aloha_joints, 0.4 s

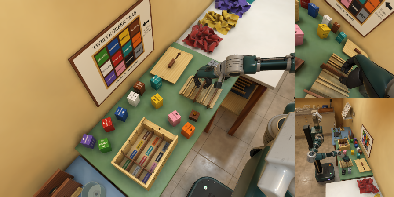R joints 78 106 -94 126 63 -41 33, 389 -396 58, 1 0 -100, 100 -1 1, 14, tips 15 32 125, 24 62 126, 7 62 125, -10 40 66, -22 39 59. Torso joints 625. Base. Camera 220 189 887, 36 -39 -85, -82 -57 -9
[1.355, 1.848, -1.647, 2.201, 1.098, -0.722, 0.568, 0.15, 0.015, 0.032, 0.125, 0.024, 0.062, 0.126, 0.007, 0.062, 0.125, -0.010, 0.040, 0.066, -0.022, 0.039, 0.059, 0.625, 0.000, 0.000, 0.000]

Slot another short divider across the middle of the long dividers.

[1.336, 1.833, -1.683, 2.190, 1.041, -0.681, 0.609, 0.00, 0.015, 0.042, 0.125, 0.023, 0.051, 0.126, 0.006, 0.053, 0.125, -0.010, 0.040, 0.066, -0.021, 0.039, 0.059, 0.625, 0.000, 0.000, 0.000]
